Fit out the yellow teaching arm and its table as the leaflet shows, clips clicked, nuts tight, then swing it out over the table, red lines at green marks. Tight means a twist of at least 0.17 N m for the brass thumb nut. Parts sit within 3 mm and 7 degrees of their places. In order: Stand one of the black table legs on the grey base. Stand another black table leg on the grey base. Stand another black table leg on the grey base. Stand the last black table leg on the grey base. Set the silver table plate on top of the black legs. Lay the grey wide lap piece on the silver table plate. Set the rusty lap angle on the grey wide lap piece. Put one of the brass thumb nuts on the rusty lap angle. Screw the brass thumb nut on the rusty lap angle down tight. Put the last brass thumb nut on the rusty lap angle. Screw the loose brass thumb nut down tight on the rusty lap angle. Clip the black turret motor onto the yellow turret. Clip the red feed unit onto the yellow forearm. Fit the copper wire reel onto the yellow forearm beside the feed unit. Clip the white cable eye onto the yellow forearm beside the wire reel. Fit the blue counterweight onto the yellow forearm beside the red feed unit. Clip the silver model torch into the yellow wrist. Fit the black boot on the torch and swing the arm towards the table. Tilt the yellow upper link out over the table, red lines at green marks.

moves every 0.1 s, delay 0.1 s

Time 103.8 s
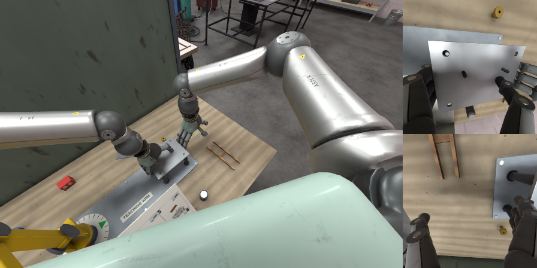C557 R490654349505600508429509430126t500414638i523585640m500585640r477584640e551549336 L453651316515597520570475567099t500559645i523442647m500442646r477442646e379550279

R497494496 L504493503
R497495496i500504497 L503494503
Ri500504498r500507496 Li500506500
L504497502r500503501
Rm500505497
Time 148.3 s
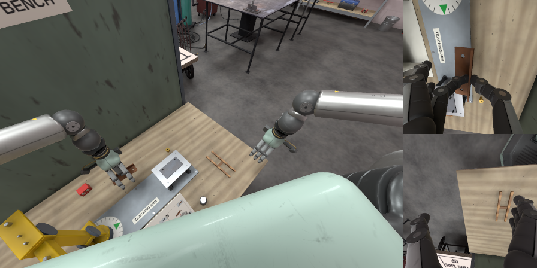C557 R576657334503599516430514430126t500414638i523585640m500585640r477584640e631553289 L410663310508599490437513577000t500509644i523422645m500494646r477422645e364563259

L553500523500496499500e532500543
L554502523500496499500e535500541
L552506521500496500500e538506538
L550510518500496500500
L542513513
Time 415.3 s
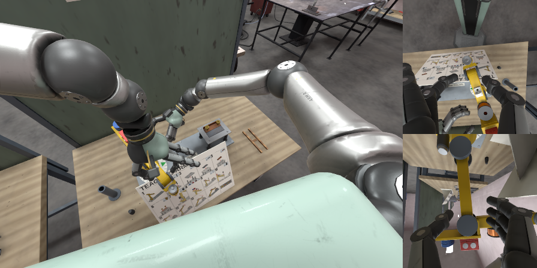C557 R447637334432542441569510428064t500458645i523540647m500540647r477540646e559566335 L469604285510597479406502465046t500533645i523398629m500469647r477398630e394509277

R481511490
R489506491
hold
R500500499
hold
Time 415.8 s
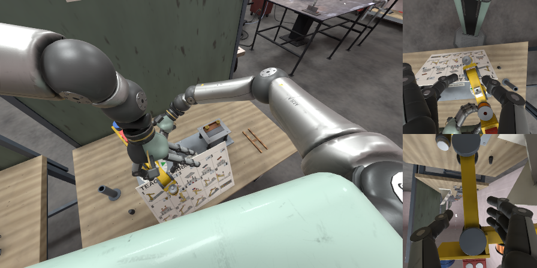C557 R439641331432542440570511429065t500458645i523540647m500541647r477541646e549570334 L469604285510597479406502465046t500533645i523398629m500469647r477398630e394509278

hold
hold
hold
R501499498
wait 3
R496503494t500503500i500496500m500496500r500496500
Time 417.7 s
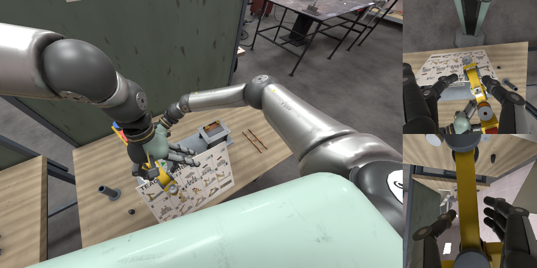C557 R432646324432542440569511429051t500465645i523534647m500534647r477534646e544575333 L469604285510597479406502465046t500533645i523398629m500469647r477398630e394509277

Rt500505500i500495500m500495500r500495500
Rt500505500i500495500m500495500r500495500
Rt500505500i500495500m500495500r500495500
Rt500505500i500495500m500495500r500495500
Rt500505500i500495500m500495500r500495500
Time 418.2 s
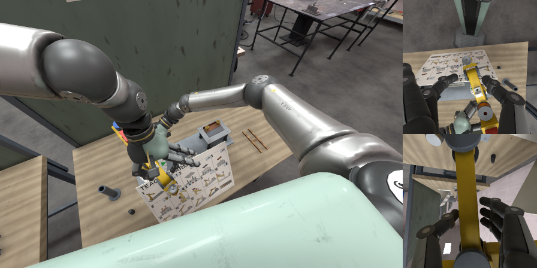C557 R432646324432542440569511429036t500472645i523526647m500526647r477527646e544575333 L469604285510597479406502465046t500533645i523398629m500469647r477398630e394509278

Rt500499500i500495500m500495500r500495500
R501500498i500495500m500495500r500495500
Rt500506498i500498499m500498499r500498499
Rt500519494i500494498m500494498r500494498
Rt500529489i500489496m500489496r500489496
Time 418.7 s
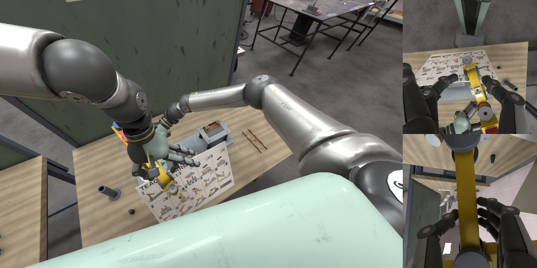C557 R433646324432542440569511429031t500472645i523521647m500521647r477521647e544575333 L469604285510597479406502465046t500533645i523398629m500469647r477398630e394509278

Rt500530487i500486495m500486495r500487496
R500499499499500500500t500529487i500485495m500485495r500486495
R499499500498500499500
R498498502498500498500
R497498503498501497500r500485495
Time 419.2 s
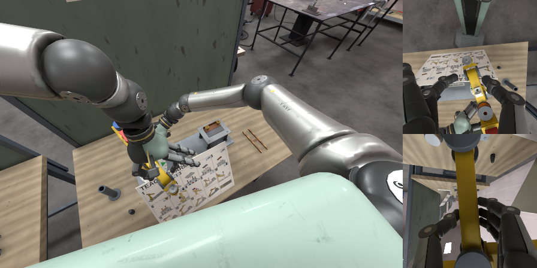C557 R432646324432542439569509429028t500476644i523521646m500521646r477522646e543575332 L469604285510597479406502465046t500533645i523398629m500469647r477398630e394509278

R495498504497501497500
R494498505497501497500
R494498506497501497500t500526489i500484495m500482494r500481494
R493498507497501497500
R492497508497502497500t500524490i500482494m500479493r500478493
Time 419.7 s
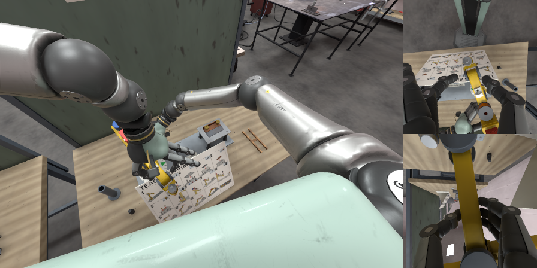C557 R431646325435542437571502429028t500479643i523523647m500524647r477526647e538575332 L469604285510597479406502465046t500533645i523398629m500469647r477398630e393509278

R492497508497502497500
R493498507498502497500
R495498505
hold
hold
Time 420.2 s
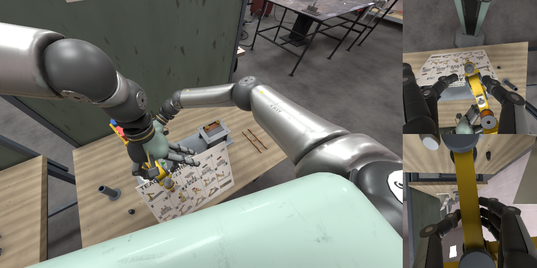C557 R429646327437542435570497429028t500478644i523523647m500524647r477524647e534575331 L469604285510597478406502465046t500533645i523398629m500469647r477398630e394509278

hold
hold
L502508497
L503518495
L503522495
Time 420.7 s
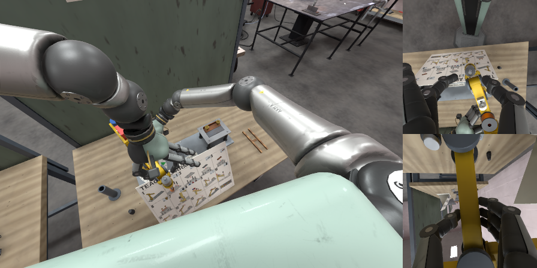C557 R429646327436542436570497429028t500477644i523522647m500523647r477523647e534575331 L470606285510597479406502465046t500533645i523398629m500469647r477398630e394510279

L502521496t500498500m500502500
L501519497t500494500m500505500e505509508
L501517498t500491500m500509500
L501509499t500489500m500511500
L500502499t500488500m500511500
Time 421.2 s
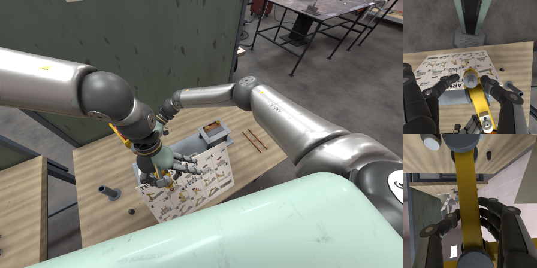C557 R429646327436542436570497429028t500477644i523522647m500523647r477523647e534575331 L471617283510597478406502465037t500528645i523398629m500474647r477398630e397516284

Lt500495499m500506498
Lt500489495i500502502m500516493r500502502
Lt500479490i500505504m500531483r500505504
Lt500473487i500507505m500538478r500508506
Li500506505m500537479r500507505
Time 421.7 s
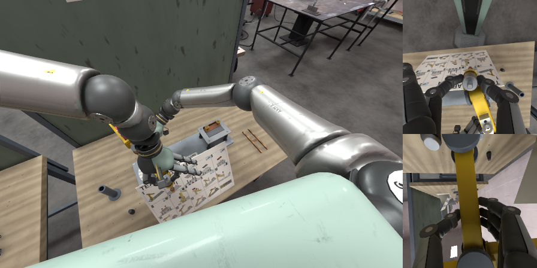C557 R429646327436542435570497429028t500477644i523522647m500523647r477523647e534575331 L471618283510597479406502465020t500520644i523400631m500482645r477400631e397516284

L500500499t500473487i500506505m500538478r500506505
L500501499i500507505r500507504
R498499501 L500503499r500507504
L501505499i500504503r500506504
R498499502 L500506499i500505503r500507504
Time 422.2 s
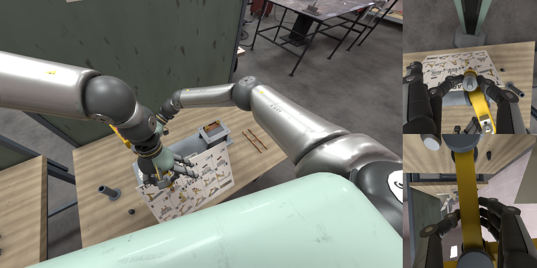C557 R429646327436542435570496429028t500477644i523522647m500523647r477523647e534575331 L470618283510597479406502465019t500520644i523410639m500483645r477412640e397517284

R497499502 L500507499
R497499503 L500508499i500501501r500504502
L500508499i500502501r500504502
hold
Li500500499
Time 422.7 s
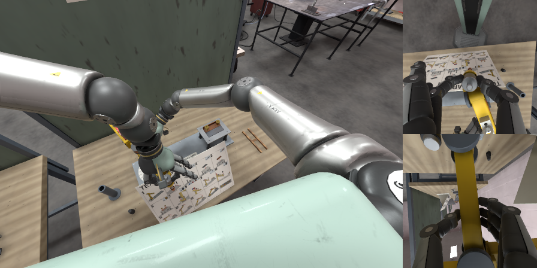C557 R429646328437542435570496429028t500477644i523522647m500523647r477524647e533575332 L470619284510597479406502465019t500519644i523414642m500483645r477419644e396518286

Li500501500
Li500503501r500501500
Li500505502
L498506499
R497498502 L498504499i500504502r500501500
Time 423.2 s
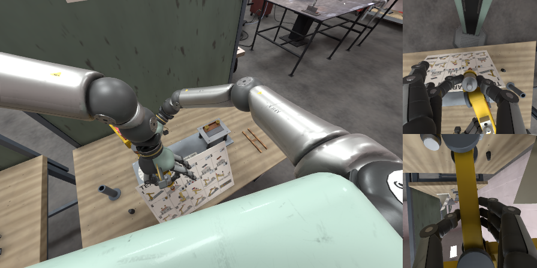C557 R429646328437542435570497429028t500477644i523522647m500523647r477524647e532575332 L470619284510597479406502465019t500519643i523419644m500483645r477422645e396518286

R498499501 L498501499
L498499499
R499499501 L499497499
R499499500 L499496499
L500495499
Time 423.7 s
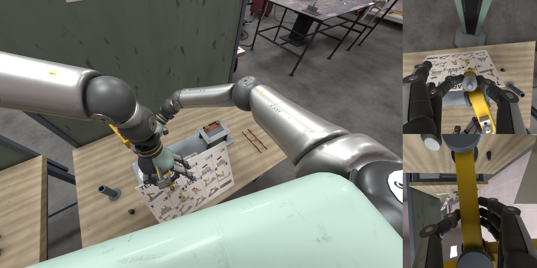C557 R429646328436542435570497429028t500477644i523522647m500523647r477523646e534575331 L471618283510597479406502465019t500519644i523422645m500483645r477423645e397517284

hold
hold
hold
L501497498
L501495498
L501494498
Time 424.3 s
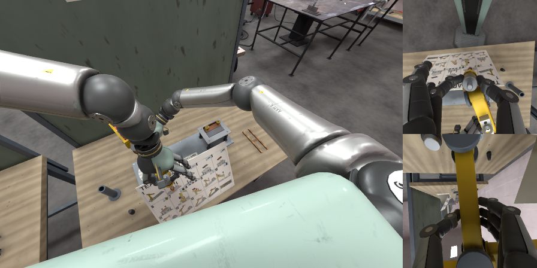C557 R429646327436542435570496429028t500477644i523522647m500523647r477523646e534575331 L471617283510597479406502465019t500520644i523423645m500483645r477423645e397517284

L501495498
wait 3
Lt500486494m500521491
L501499498t500499500m500501500
Lt500501500m500499500
L501500498
Lt500500499
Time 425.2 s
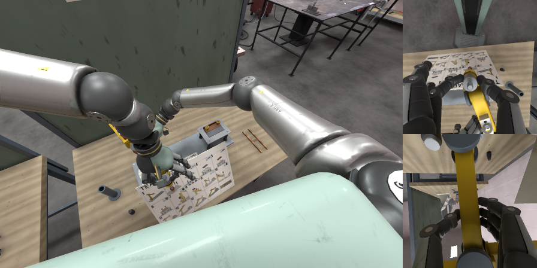C557 R429646327436542435570496429028t500477644i523522647m500523647r477523646e535575331 L471616283510597479406502465023t500522644i523423645m500481646r477423645e396516283

L501499499t500501500i500498499m500499500r500498499
L500494500t500505500i500497499m500495500r500497499
L500487499t500509500i500487493m500491500r500486493
L500478499i500484491m500492501r500483491
L500471499t500505501i500484489r500484490e498482487
